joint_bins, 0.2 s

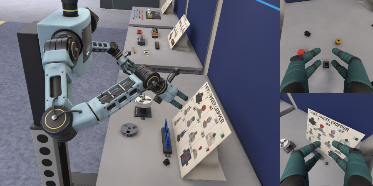R joints 9 58 -2 124 71 -63 85, 511 -235 339, 61 47 -64, 61 -79 0, 27, tips 19 -22 131, 19 22 131, -19 21 131, -19 -22 131. L joints -39 32 42 85 96 -57 13, 312 547 82, 70 -23 -68, -31 -95 0, 28, tips 19 22 131, 19 -22 131, -19 -21 131, -19 22 131. Torso joints 872. Base. Camera 341 -1059 837, 2 87 -50, 100 1 6

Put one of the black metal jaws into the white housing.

128 128 128 128 128 128 128 63 128 128 128 128 128 128 128 128 128 128 128 128 129 127 127 126 128 128 126 63 128 128 128 128 128 128 128 128 128 128 128 128 128 128 128 128
